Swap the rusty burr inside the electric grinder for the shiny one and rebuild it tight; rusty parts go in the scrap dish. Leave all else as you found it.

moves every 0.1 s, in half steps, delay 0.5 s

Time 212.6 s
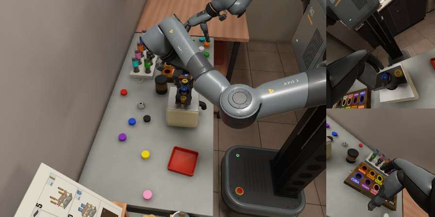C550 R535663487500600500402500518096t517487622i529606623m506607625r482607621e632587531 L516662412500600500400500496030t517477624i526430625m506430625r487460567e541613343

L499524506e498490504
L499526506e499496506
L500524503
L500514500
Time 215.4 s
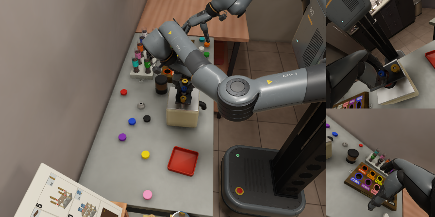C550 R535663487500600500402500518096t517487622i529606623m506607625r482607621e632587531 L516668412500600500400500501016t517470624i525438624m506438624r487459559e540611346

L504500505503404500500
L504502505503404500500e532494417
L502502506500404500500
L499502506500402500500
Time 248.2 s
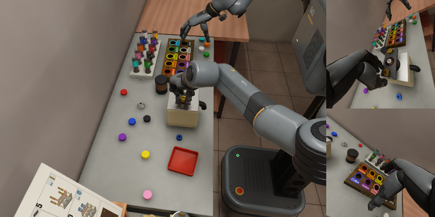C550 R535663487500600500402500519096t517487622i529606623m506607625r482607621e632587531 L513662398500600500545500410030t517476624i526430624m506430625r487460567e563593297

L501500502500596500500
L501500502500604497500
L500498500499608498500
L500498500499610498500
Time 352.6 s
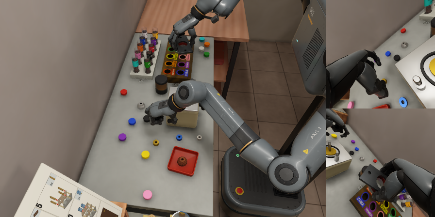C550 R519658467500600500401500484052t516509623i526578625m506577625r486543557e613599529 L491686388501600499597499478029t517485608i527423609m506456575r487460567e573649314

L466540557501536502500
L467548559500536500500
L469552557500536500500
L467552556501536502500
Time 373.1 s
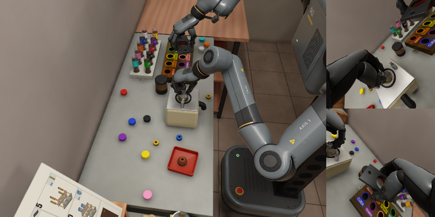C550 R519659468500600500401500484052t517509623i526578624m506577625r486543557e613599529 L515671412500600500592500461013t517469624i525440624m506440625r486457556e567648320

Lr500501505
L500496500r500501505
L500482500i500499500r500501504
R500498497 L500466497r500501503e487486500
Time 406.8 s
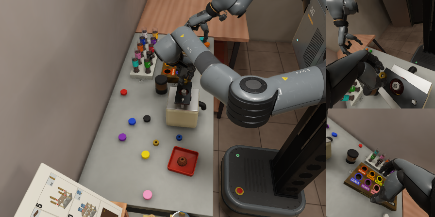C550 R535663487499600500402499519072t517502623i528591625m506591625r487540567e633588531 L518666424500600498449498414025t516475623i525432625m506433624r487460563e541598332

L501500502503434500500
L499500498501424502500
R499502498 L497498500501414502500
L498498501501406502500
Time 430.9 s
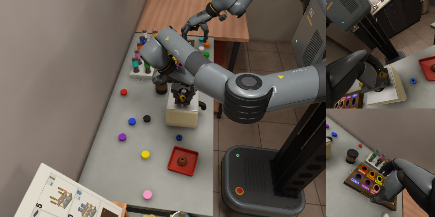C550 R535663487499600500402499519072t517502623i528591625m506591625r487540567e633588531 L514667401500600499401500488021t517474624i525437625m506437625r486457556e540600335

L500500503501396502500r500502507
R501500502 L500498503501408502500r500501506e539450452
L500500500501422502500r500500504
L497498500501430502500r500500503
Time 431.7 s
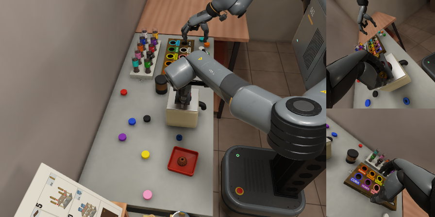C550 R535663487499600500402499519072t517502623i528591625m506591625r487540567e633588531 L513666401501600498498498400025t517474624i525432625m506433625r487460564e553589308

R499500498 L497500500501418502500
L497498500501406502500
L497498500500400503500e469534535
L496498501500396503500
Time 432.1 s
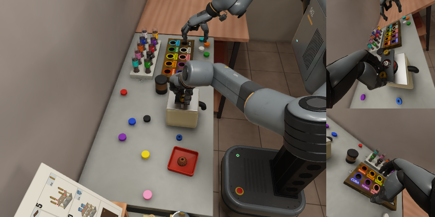C550 R535663487499600500402499519072t517502623i528591625m506591625r487540567e633588531 L513666401501600499545499411025t517474624i525432625m506433625r487459566e557585304

R501500502 L497500502500394503500e447528572
L498502501498398501500
L500502500498420501500
L502504499498442501500t500496500i500504500m500504500
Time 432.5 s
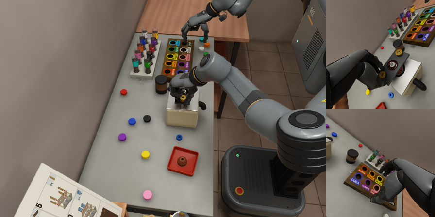C550 R535663487499600500402499519072t517502623i528591625m506591625r487540567e633588531 L513666401502600500589499454025t517474624i525432625m506433625r487459566e557593303

L500508497497464500500t500495500i499506500m500505500
L500510497499480498500t500499500m500505500
Lt500501500i499506500m500505500
Li500501500m500505500
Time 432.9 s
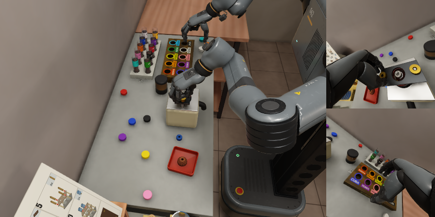C550 R535663487499600500402499519072t517502623i528591625m506591625r487540567e633588531 L513666401500600501596499527025t517474624i525432625m506433625r487459566e547599316

Lt500498500i500502500m500501500
Lt501489498i500504499m500502499r500500499
Lt502482495i499508497m500505497r500500497
L501500502t501485496i499507497e506534498
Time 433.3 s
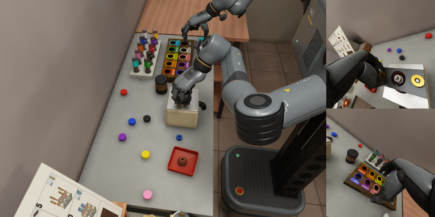C550 R535663487499600500402499519072t517502623i528591625m506591625r487540567e633588531 L513667401500600501587499549019t517473624i525437625m506437625r487459566e544603323

Lr500500497e514568495
L498500501i499508498r500500497e518578496
Le521578501
L500498503r500500497e525580506
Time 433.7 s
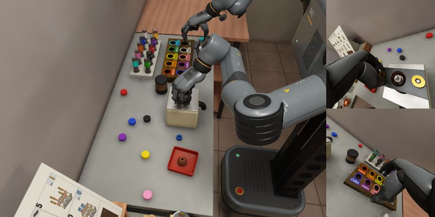C550 R535663487499600500402499519072t517502623i528591625m506591625r487540567e633588531 L513668401500600501587499549018t517473624i525438625m506439625r487459566e544603324

Lr500500497e527578509
Lt502485496i499508497e529574515
Lt503483495i499509497m500507497r500499498e532572518
Lt503481494i499510496m500508496r500499498e524548514
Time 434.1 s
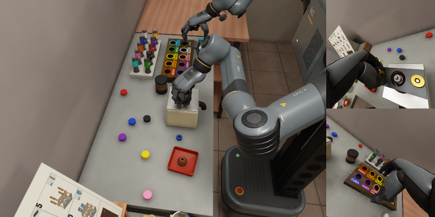C550 R535663487499600500402499519072t517502623i528591625m506591625r487540567e633588531 L513668401501600501587499549016t516472624i525439625m506439624r487459562e546615323

hold
Lt502484495i499509497m500507497r500499499
Lt502486497i499508498m500505498r500499499
Lt502484496m500506498
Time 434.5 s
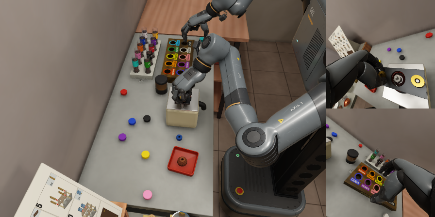C550 R535663487499600500402499519072t517502623i528591625m506591625r487540567e633588531 L513668401501600500587499549016t516472624i525439625m506439624r487459559e552631325

L500498503500504500500t503482495i499510497m500507497
L500500503500522500500t503481494
L500500503500544500500
L501500504502572499500
L501500504502596499500
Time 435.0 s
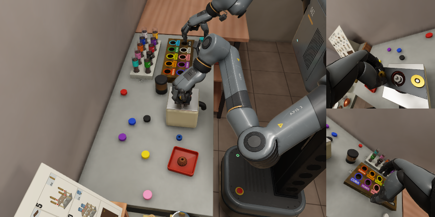C550 R535663487499600500402499519072t517502623i528591625m506591625r487540567e633588531 L513668400501600500587499549016t516472624i525439625m506439624r486458557e556638327

L501500504502608499500
L501500504502612499500e530436421
L504502505502610499500
L504502505502608499500
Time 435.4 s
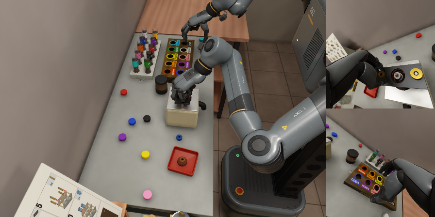C550 R535663487499600500402499519072t517502623i528591625m506591625r487540567e633588531 L513668401501600500596500528016t516471623i525439625m506439624r486457556e556636322

L504502505502602499500e492426481
L502502503502596499500e476410498
L501502502502590499500
L501502502500586500500
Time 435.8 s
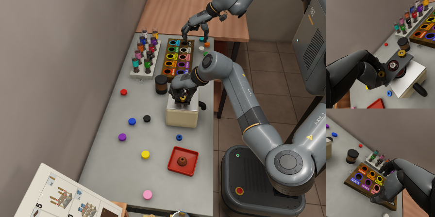C550 R535663487499600500402499519072t517502623i528591625m506591625r487540567e633588531 L513668401501600499587499450016t516472623i525439625m506439624r486457556e562625305

L503502500499588498500
L503500500500598497500
L503500500500606497500
L503500500499610498500e450516582
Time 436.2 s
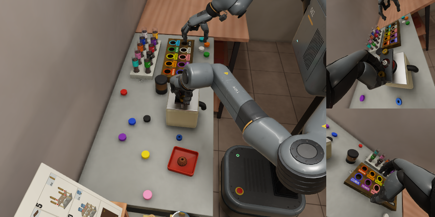C550 R535663487499600500402499519072t517502623i528591625m506591625r487540567e633588531 L513668401500600499530499405016t517472624i525439625m506440624r486457556e561608300

L503500500499612498500
L502500499499612498500
L502500499497608500500t501485496i499508497m500505498e464500591
L500498500497590500500t500494499i500503499m500502499
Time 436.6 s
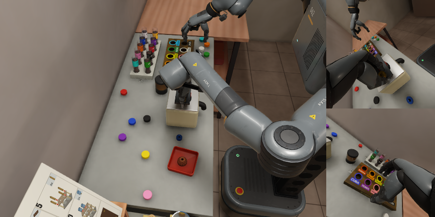C550 R535663487499600500402499519072t517502623i528591625m506591625r487540567e633588531 L513668401499600500463500407016t517472624i525439625m506440624r486457556e554607307

L500498500497568500500t500501500i500499500m500499500e483488554
L502496499497538500500m500499500e489478529
L502494499496512501500t499502500i500499500m500498500
L502496499497482500500t499502500i500498500m500498500
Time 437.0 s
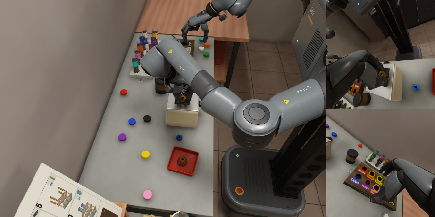C550 R535663487499600500402499519072t517502623i528591625m506591625r487540567e633588531 L514668401500600501407500464016t517472623i525439625m506440624r486457556e545610325

L502498499498456501500t500503500i500497500m500497500
L502498499498428501500
L502498499500406500500t500501500i500496500m500497500r500501503
L500496500501396502500t500498500i500498500m500497500r500502506
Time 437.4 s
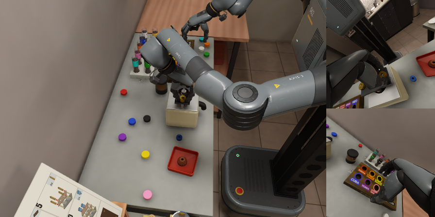C550 R535663487499600500402499519072t517502623i528591625m506591625r487540567e633588531 L514667401500600501400500504020t518474624i525437625m506438624r486457556e541607336

L500496500501392502500i500499499r500503507e543486408
L501498502501390502500r500501506
L503500500502394499500r500500504
L501500502502400499500t499499500r500499503
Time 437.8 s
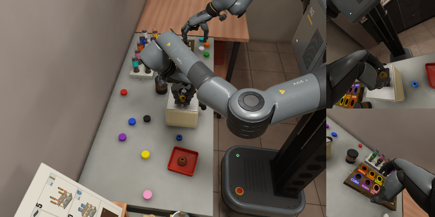C550 R535663487499600500402499519072t517502623i528591625m506591625r487540567e633588531 L514667401499600499407499464025t517477624i525434625m506435624r486457556e542607330

L498500501501408502500r500500502
L498502501500414503500e530472464
L501502502501418502500
L502500503501422502500
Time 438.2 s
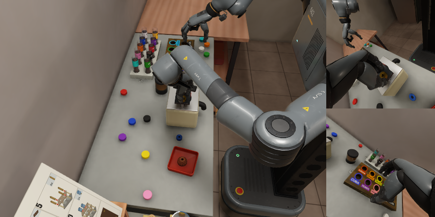C550 R535663487499600500402499519072t517502623i528591625m506591625r487540567e633588531 L514666401500600498461498408025t517475624i525433624m506433624r487460564e550605312

L501500502501418502500
L498500501500408503500
L498500501500400503500
L498498501500396503500e470548543
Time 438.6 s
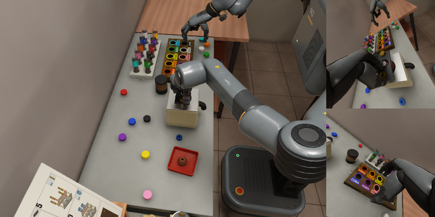C550 R535663487499600500402499519072t517502623i528591625m506591625r487540567e633588531 L513666401501600498528498404025t516474624i525432624m506433624r487460566e558600302

L497500500500394503500
L497502500500392503500e456548577
L500504500498402501500
L500502497497422500500
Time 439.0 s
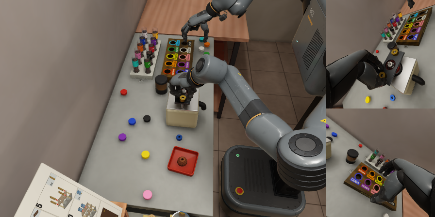C550 R535663487499600500402499519072t517502623i528591625m506591625r487540567e633588531 L513666401501600499580499440025t516474624i525432624m506433624r487460566e560605300

L500504497497446500500t500494500i500504500m500505500
L502508499497468500500
L502508499498484501500t500494500
Lt501500499i500504500m500499500
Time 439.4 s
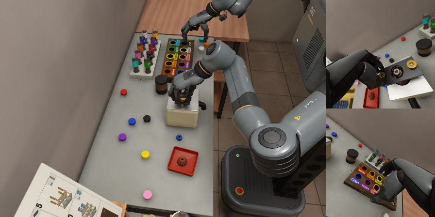C550 R535663487499600500402499519072t517502623i528591625m506591625r487540567e633588531 L513666401500600502599499514025t516474624i525432624m506433624r487460566e553616312

L499504498i500504500m500499500
L499504498t501494498i500501500m500503499
Lt501486497i500502499m500506498r500500498
L500502500499510498500t500487498i500501499r500500497e498488491
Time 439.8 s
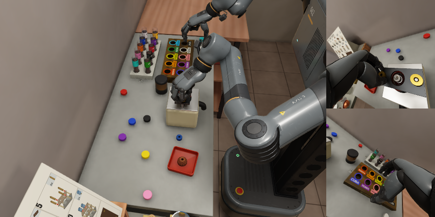C550 R535663487499600500402499519072t517502623i528591625m506591625r487540567e633588531 L513667401500600501588499548019t516471624i525436624m506436625r487460566e549622323

L500502500499532498500t501487497i500503498
R499500498 L499502498500558500500t501486497i500505499m500506498r500500497
L499502498502586499500t501485496i500506499m500507498r500500497
L499502498502604499500t501483495i500506498m500508497e540450418
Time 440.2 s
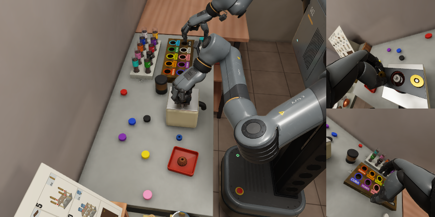C550 R535663487499600500402499519072t517502623i528591625m506591625r487540567e633588531 L513668401500600501587500549019t517472623i525437625m506436625r487460566e549623323

R500500500 L498502501500610500500t501481494i499507498m500508497r500500497
L498504501500612500500t501480494
L500504500502612499500m500508497r500499497e528438458
L498504501502604499500
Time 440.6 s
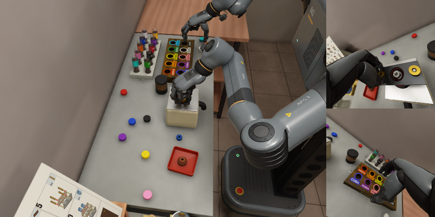C550 R535663487499600500402499519072t517502623i528591625m506591625r487540567e633588531 L513668401501600500598499520017t517470624i525437624m506436624r487460563e550619318

L498504501502592499500e496440498
L498504501502580499500t502480494r500499498
L497504502502578499500
L497504502500580497500
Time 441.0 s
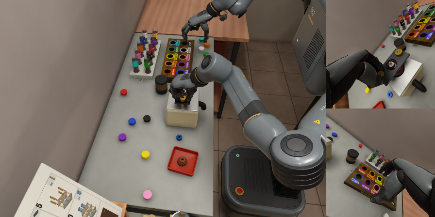C550 R536663487499600500402499519072t517502623i528591625m506591625r487540567e633588531 L514668401501600499582499442016t516470624i525438624m506437624r487460560e558609302

L498502501500580497500
L500502503502590499500e463518547
L501502504502602499500
L501502504500610497500
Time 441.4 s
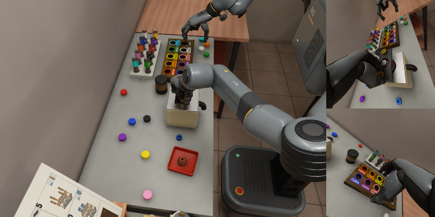C550 R535663487499600500402499519072t517502623i528591625m506591625r487540567e633588531 L514668401500600499529499404016t516470624i525438624m506437624r487458557e559596301

L501502504500612497500
L501500504500612497500e459518593
L501500504499612498500t502482494r500499500
L501500504499596498500t501492498i500503499m500504499
